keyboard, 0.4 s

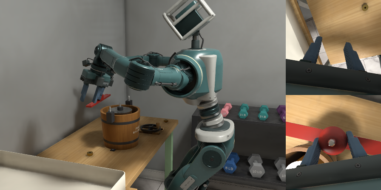R -249 395 1640, -37 93 -7, -14 2 99, 53. L -230 306 1219, -34 94 0, 76 28 58, 47. Base. Camera 634, 0 23 97, 100 1 0

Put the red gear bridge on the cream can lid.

R> d53 r43 s62 e2 x10
